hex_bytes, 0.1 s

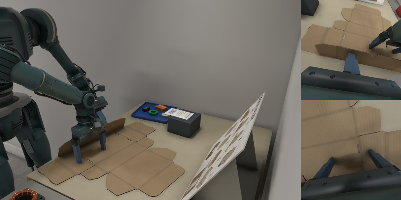R -205 542 817, 9 99 -7, -62 0 -78, 104. L -179 505 975, 55 70 -45, -63 0 -78, 0. Base. Camera 1408, 1 37 93, 100 -3 0

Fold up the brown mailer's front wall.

8008008008008008000DF80E80087C800800800FF2800800800
